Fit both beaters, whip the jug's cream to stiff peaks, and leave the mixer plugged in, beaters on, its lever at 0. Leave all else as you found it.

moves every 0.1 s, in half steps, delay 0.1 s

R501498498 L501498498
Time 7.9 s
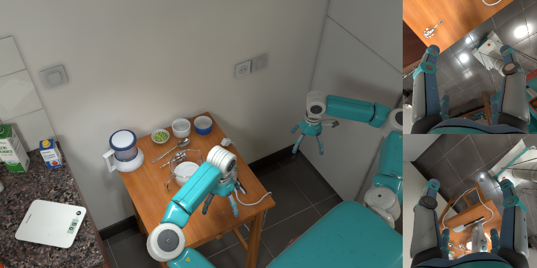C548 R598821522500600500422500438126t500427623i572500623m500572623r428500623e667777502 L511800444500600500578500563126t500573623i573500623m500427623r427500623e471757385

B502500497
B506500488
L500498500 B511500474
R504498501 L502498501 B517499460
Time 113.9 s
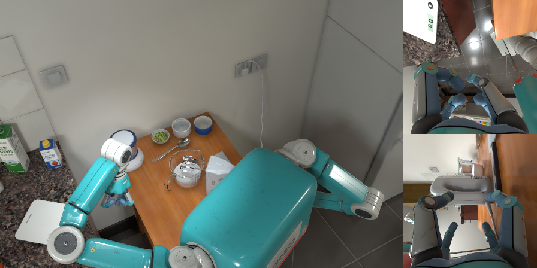C548 R544869502403500525482570431076t500455623i545500623m500545623r455500623e639824453 L427790437486597480555525580006t500500623i519500591m500481591r481500591e406755383

R474498502
R461498502
R453500504
R451500508502502501500
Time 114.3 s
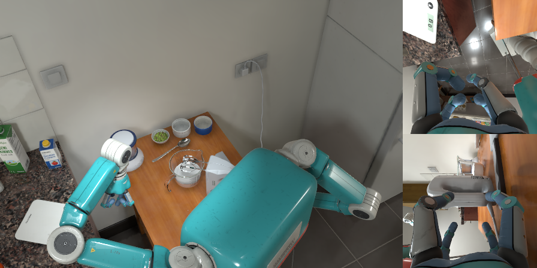C548 R537869502403500525482570431076t500455623i545500623m500545623r455500623e636828455 L427790437486597480555525580006t500500623i519500591m500481591r481500591e406755383

R455498509
R464498507
R475498507
R486498504
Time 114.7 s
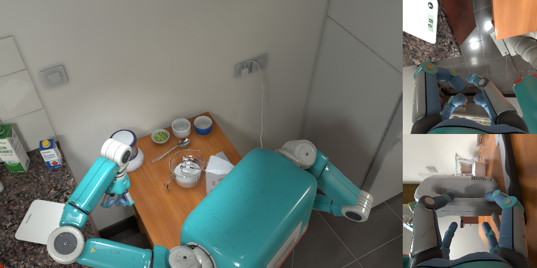C548 R528870504403499525482571432076t500455623i545500623m500545623r455500623e632834457 L427790437486597480555525580006t500500623i519500591m500481591r481500591e406755383

hold
hold
R500496500
hold
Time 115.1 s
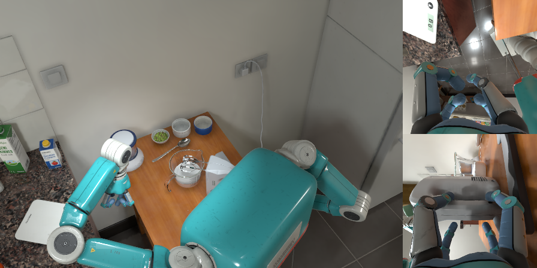C548 R527869504403499525482571432076t500455623i545500623m500545623r455500623e632834457 L427790437486597480555525580006t500500623i519500591m500481591r481500591e406755383

hold
R496498499501500498500t500504500i496500500m500496500r504500500
R494498498t500505500i495500500m500495500r505500500
R494498498t500500501m500495500
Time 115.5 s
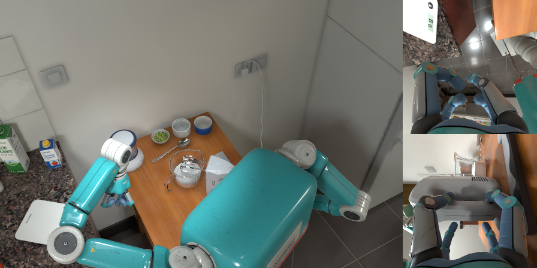C548 R527869504403500525482571432074t500456623i544500623m500543623r456500623e632834457 L427790437486597480555525580006t500500623i519500591m500481591r481500591e406755383

Rt500499500i495500500m500495500r505500500
Rt500509499i488500498m500488498r512500498
Rt500523494i470500490m500471490r529500490
Rt500534487i457500478m500459479r541500478
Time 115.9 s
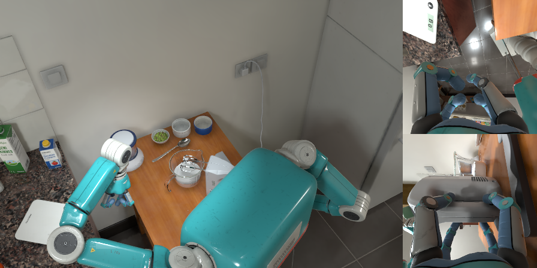C548 R526869504403500526482571432052t500464622i532500622m500529621r470500621e632835457 L427790437486597480555525580006t500500623i519500591m500481591r481500591e406755383

Rt500523491i468500485m500472486r529500486
Rt500512496i480500493m500484494r517500494
Rt500504500i490500498m500494499r507500499
R503498499500498500500t500499501i498500500m500502501r499500501
R506498500t500497501i501500500m500504501r496500501
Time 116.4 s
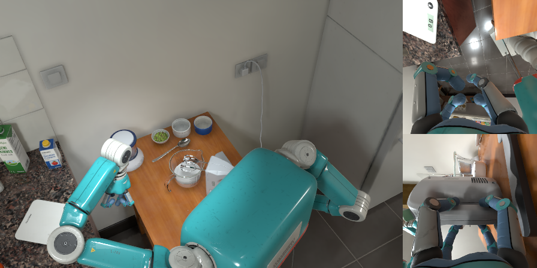C548 R526870504403500525482571432047t500467622i531500622m500527621r472500621e632835457 L427790437486597480555525580006t500500623i519500591m500481591r481500591e406755383

R512496502t500496501i503500501m500506501r494500501
Rt500495501i505500501m500507502r494500501
Ri505500501m500507501r494500501
Rt500499500m500505501r495500501
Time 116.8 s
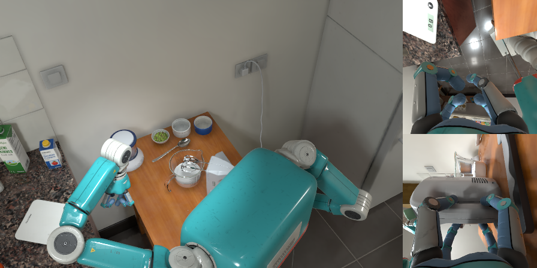C548 R528869504403500525483571432060t500461623i535500623m500535623r465500622e633834458 L427790437486597480555525580006t500500623i519500591m500481591r481500591e406755383

Rt500501500
hold
Ri501500500
hold
Rt500505500i495500500m500495500r505500500
R502498501500498500500i495500500
Rt500505500r505500500
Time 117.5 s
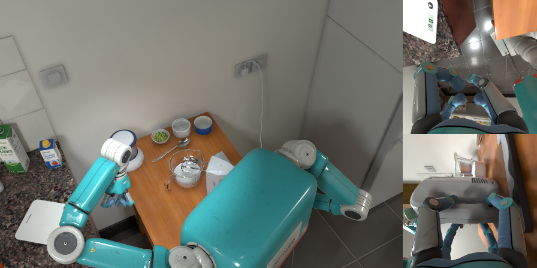C548 R528869504403500524483571432056t500465623i534500623m500534623r465500623e633833458 L427790437486597480555525580006t500500623i519500591m500481591r481500591e406755383

R500498500499498502500t500501500i495500500m500495500r505500500
Rt500499500i495500500m500495500r501500500
hold
R500498500t500502500i498500500m500498500r503500500
Rt500516495i479500492m500480492r522500492
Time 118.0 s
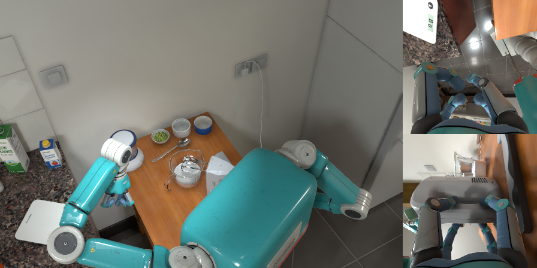C548 R528869505403500523483571431052t500465623i531500623m500531623r467500623e633834459 L427790437486597480555525580006t500500623i519500591m500481591r481500591e406755383

Rt500528488i464500480m500464480r538500480
Rt500533482i457500470m500457470r544500471
Rt500530483i458500471m500459471r542500472
Rt500529484m500459472r541500473
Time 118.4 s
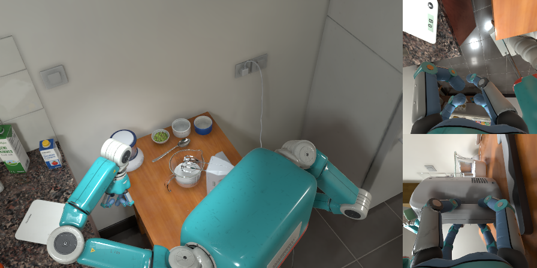C548 R528869505403500523483571431043t500471622i528500622m500528622r471500622e633834459 L427790437486597480555525580006t500500623i519500591m500481591r481500591e406755383

hold
R503492499
R503478499
R501458503502498501500
R502432513502492501500
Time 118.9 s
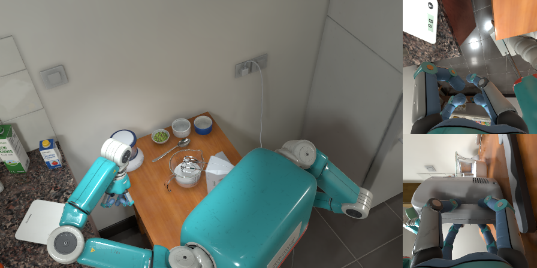C548 R528867505403501523484571431043t500471622i528500622m500527622r472500622e634833459 L427790437486597480555525580006t500500623i519500591m500481591r481500591e406755383

R506414527501484503500i460500474m500460474
R511408545501474503500
R512422562502466501500 L503498503
R509454576504458499500 L510496516503500497500e506486508
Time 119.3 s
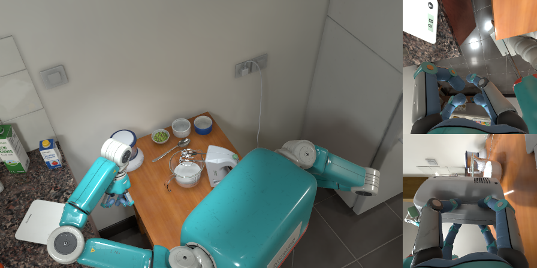C548 R530851512400504509497571430043t500471622i528500621m500527622r471500622e643824475 L427790437486597480555525580006t500500623i519500591m500481591r481500591e406755383

R504480587506454494500 L519494533508500494500e512470514
R496478593506454487500 L530490556513500492500e519458527
R486468590509456484500 L540490573516500490500e523458541
R474458582512458483500 L545490584519498487500e521476553
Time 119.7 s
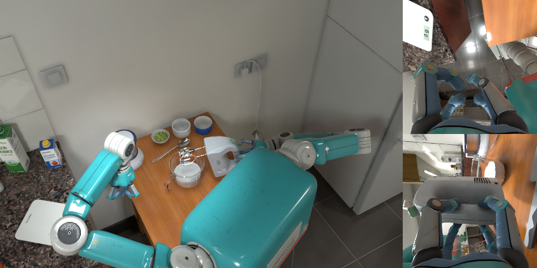C548 R530846530404514475527572436043t500471622i528500621m500527622r471500622e641810511 L432789447490599486556517581006t500500623i519500591m500481591r481500591e408749387

R464450573513462479500i460501474m501460474r541501472 L549488589521498486500e518494560
R457442562516464476500 L551488592521500486500
R456436553521466475500 L551488592521500488500
R455432542522470476500 L549488589521498488500
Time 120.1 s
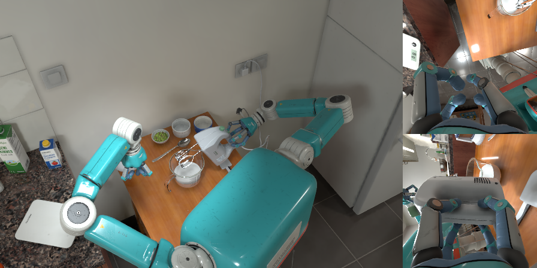C548 R522837545420537452558569457043t500471622i528500621m500527622r471500622e626792537 L442788467501600501556499583006t500500623i519500591m500481591r481500591e413746399

R455430536524474476500e437482545 L550486587521498488500e513506531
R454428527526476477500i460501475m501460474r541501472 L550488587521500486500e527506555
R454424519529478476500i460501475m501460474r541501472 L551488592521500488500
R455420511529482474500i460501475m501460474r541501472 L551490592521498488500
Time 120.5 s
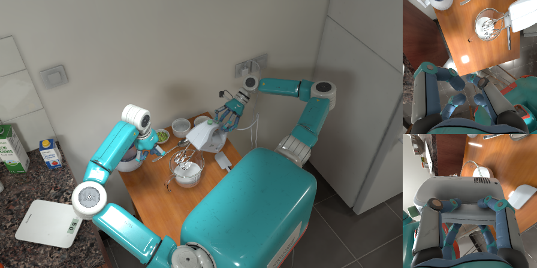C548 R514825552441562448578560484043t500471622i528500621m500527622r471500622e612784548 L453786488511598516555481582006t500500623i519500591m500481591r481500591e418747412

R453416502530484472500i460502475m501460474r541501472 L549488589521498486500
R451420491530486472500i460502475m501460474r541502472 L545488582519500487500
R447422481533488470500i460502474m501460473r541502471 L540488572516500490500
R446426470534490471500i460502474m501460473r541502471 L530492550513500494500
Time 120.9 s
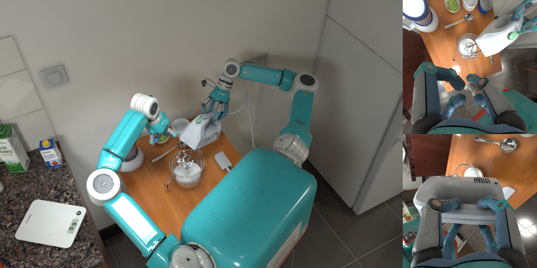C548 R504811552466586461592539506043t500471622i528500622m500527622r471500622e594781556 L463784507520594529551465578006t500500623i519500591m500481591r481500591e426750425

R445432461534492473500i460502474m501460473r541502471e391456513 L519494527510500495500
R446438453534494473500i460502474m501460473r541502471 L509496511
R448444452534494473500i460502474m501460473r541502471e389450494
R457454457530496478500i460502474m501460473r541502471e406442485 L503496499
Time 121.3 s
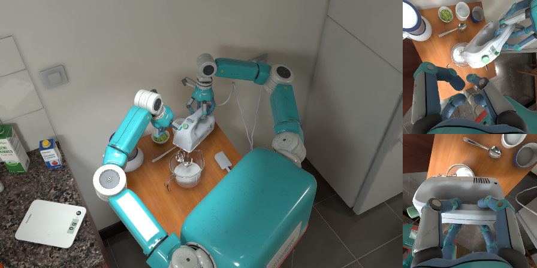C548 R492798544493599488598509519043t500471622i528500622m500527622r471500622e563770559 L467783514523591534550459576006t500500623i519500591m500481591r481500591e430751429

R468462462526498483500i460502474m501460474r541502471e435442481
R481470473518498491500i460502474m502460474r541502471e455458484
R490478484509498497500i460502474m502460474r541502471e476472488
R496486492504500499500i460502474m502460474r541502471e492480493
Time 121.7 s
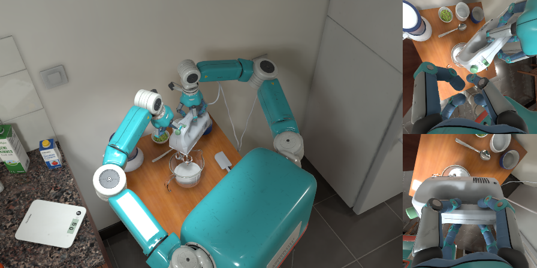C548 R487794539502600503598497521043t500471622i528500622m500527622r471500622e553761556 L467783514522591534550459576006t500500623i519500591m500481591r481500591e430751429

Ri460502474m502460474r541502471e499484496
Ri460502474m502460474r541502471
Ri460502474m502460474r541502471
Ri460502474m502460474r541502471
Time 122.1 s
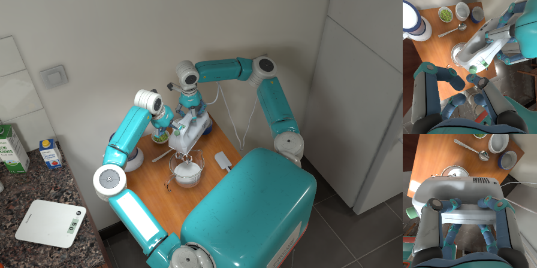C548 R486794539503600504598496521043t500471622i528500622m500527622r471500622e552758555 L467783514522591534550459576006t500500623i519500591m500481591r481500591e430751429

Ri460502474m502460474r541502471
Ri460502474m502460474r541502471
Ri460502474m502460474r541502471
Ri460503474m502460474r541502471 L501498496
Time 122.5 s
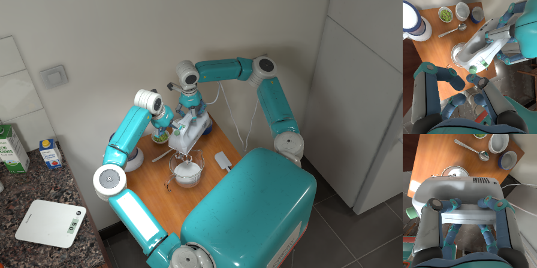C548 R486794539503600504598496521043t500471622i528500622m500527622r471500622e552758555 L467783514522591534550459576006t500500623i519500591m500481591r481500591e430751429

R504490495500500500500i460503474m502460474r541502471
Ri460503474m502460474r541503471
Ri460503474m502460474r541503471
Ri460503474m502460474r541503471
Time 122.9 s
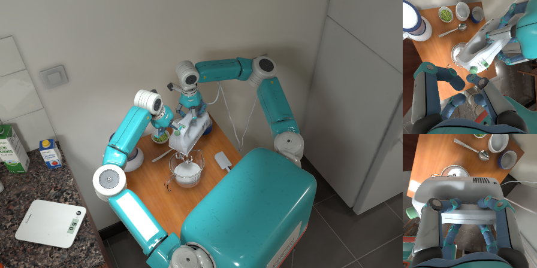C548 R487794538503600504598496521043t500471622i528500622m500527622r471500622e552758555 L467783514522591534550459576006t500500623i519500591m500481591r481500591e429751429

Rt500528485i460503474m502460474r541503471
R502500501497500501500i460503474m502460474r541503471e506494500
R504514508494500498500i460503474m502460474r541503471e508494501
R505530512492502498500i460503474m502460474r541503471e508502502 L504504499
